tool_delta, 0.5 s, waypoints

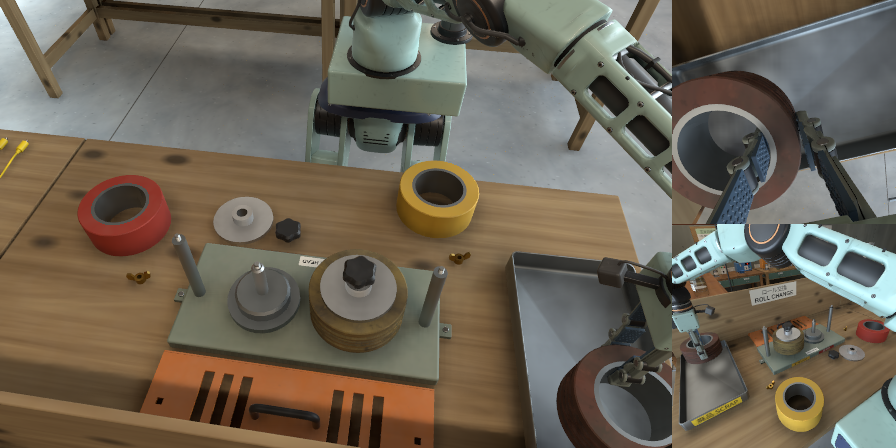R 389 612 264, 1 100 -1, 14 1 99, 31. Base. Camera 729, 1 77 63, 100 -1 0

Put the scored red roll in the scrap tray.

R499502534502500500489 B500500500
